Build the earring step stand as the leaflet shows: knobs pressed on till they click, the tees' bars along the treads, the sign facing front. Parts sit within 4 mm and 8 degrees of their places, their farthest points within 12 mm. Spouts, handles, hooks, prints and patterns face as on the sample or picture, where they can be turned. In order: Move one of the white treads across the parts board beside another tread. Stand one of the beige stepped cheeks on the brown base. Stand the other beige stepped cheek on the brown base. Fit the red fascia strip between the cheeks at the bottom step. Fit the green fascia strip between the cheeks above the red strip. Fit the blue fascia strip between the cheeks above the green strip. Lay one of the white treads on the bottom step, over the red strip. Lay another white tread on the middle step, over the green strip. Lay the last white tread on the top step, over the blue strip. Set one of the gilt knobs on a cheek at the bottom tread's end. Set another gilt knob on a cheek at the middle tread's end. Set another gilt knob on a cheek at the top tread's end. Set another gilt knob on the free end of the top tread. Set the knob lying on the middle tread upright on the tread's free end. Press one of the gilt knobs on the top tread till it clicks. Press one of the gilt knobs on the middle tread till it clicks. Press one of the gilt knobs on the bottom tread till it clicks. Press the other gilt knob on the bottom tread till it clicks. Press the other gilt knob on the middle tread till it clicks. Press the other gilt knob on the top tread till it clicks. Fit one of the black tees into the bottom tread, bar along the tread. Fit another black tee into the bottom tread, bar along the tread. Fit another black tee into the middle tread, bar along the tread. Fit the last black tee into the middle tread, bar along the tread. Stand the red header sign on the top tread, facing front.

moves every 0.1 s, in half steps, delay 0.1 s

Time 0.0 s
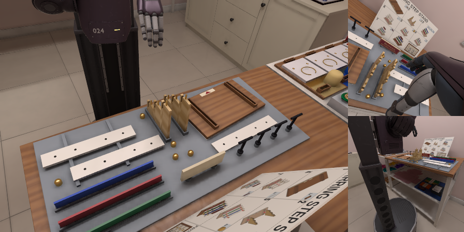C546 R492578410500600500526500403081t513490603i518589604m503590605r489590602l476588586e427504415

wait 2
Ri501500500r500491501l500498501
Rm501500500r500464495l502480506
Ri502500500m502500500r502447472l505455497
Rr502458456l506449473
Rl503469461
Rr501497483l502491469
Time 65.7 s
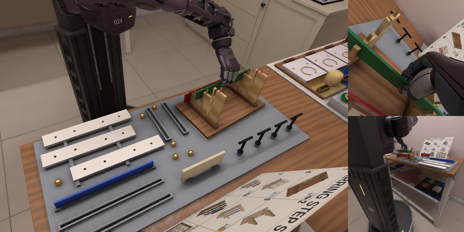C546 R554620415493600494557499418003t512532603i519546605m503548605r489548602l476558592e488548409

R500502502500500498500
R499508502501500496500
R496514501503500495500
R498510500
hold
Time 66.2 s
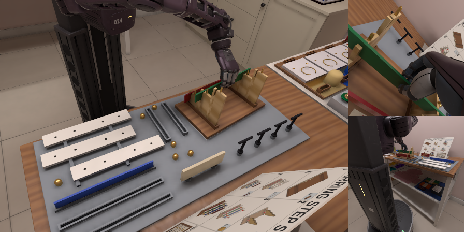C546 R554621416495600495557498418003t512532603i519546605m503548605r489548602l476558592e487549408

hold
R499500502
hold
R500492502
R500478502e497484505
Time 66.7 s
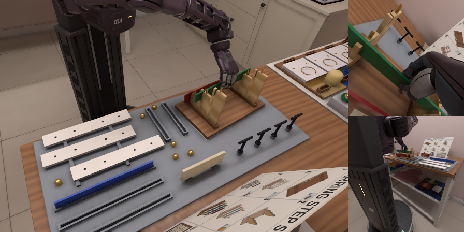C546 R554622415495600495557499418003t512532603i519546604m503548605r489548602l476558592e487550408

R499466502e493476504
R499458502e490474502
R499458502
R500462502
R499474502
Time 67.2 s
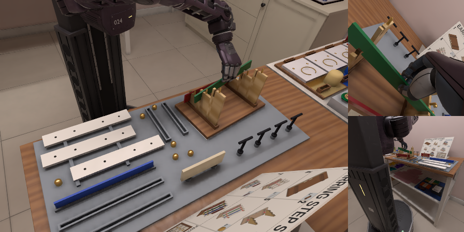C546 R554614415495600495557499418003t511531603i519546604m503548605r489548602l476558592e486544408

R500486502
hold
Ri499502502
R499500502
Ri499501501
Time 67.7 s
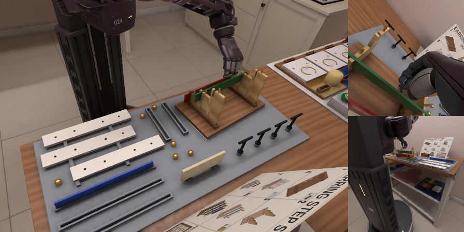C546 R554610415495600495557499418000t512534602i518545605m503548605r489548602l476558592e485543409

R496490499t501489502i500509499m500508500r500508500
R490474494
R476464479
R454464458502502500500
R437472438e435468446
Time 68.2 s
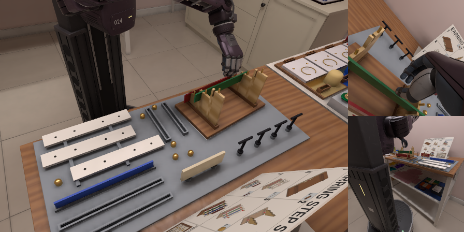C546 R552606413495600495557499418018t513524604i518555605m503555605r489555602l477558592e482540406

R428486427502502500500e428474444
R424496426500502500500
R424504426500504498500
R426508428501504498500
R426512426e417508451
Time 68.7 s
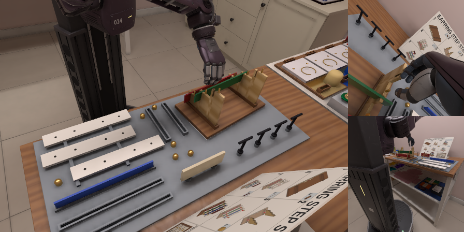C546 R533603395497600496555499416020t513523604i518556605m503555605r489556602l477558592e463535391

R426516426e417510457
R426518428500502500500e416516461
R426518428502504500500e411534459
R426518428e408546461
R426522428500502500500e407554466
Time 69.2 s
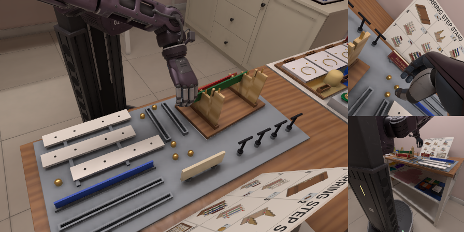C546 R514607374498600498553499415020t513523604i518556605m503555605r489556602l477558592e440540379

R426524428500502500500e407558474
R426524428500502500500e407560482
R426526428500502500500e413560491
R428528427500504500500e421560497
R428530429501504498500
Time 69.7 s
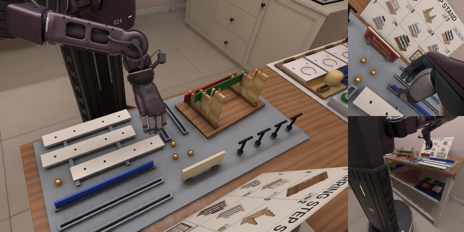C546 R494614355498600499552500415020t513523604i518556605m503555605r489556602l477558592e416555373

R429534431
R431538431500502498500
R434546434500502500500
R439556439500502500500
R451562453
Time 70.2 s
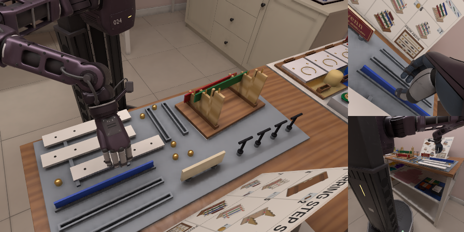C546 R475624336500600500550500413020t513523604i518556605m503555605r489556602l477558592e400566375

R470560472
R487554489500502500500e501520498
R497544497e505518497
R500530500
hold
